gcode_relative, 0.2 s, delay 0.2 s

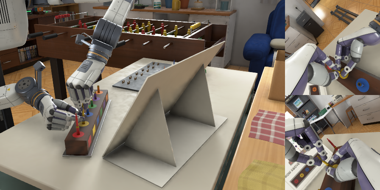R 510 35 73, 77 57 -27, 60 -80 0, 0, tips 15 36 124, 16 54 126, 7 45 63, -11 43 56, -22 42 51. L 516 39 108, 0 0 -100, -4 100 0, 0, tips 16 -38 124, 17 -53 126, 6 -46 63, -10 -43 56, -22 -41 51. Base. Camera 1098 -397 448, -58 71 -40, 78 63 0

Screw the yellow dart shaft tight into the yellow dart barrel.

T2 G91 G1 X-1.2 Y0.0 Z-0.1 A-0.1 B0.0 C-23.6 S0.4
